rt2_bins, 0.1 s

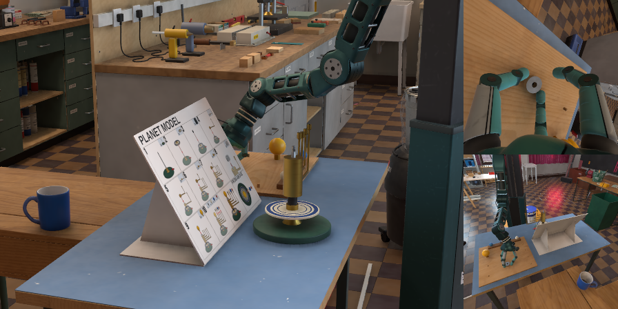R 565 94 35, 61 -4 -79, 33 -89 31, 47, tips 0 -32 152, 28 16 153, -28 16 153. Base. Camera -968 1609 647, 67 -69 -27, -71 -70 0

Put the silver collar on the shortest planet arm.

0 128 128 128 128 128 128 204 128 132 128 125 126 128 131 126 128 128 128 128
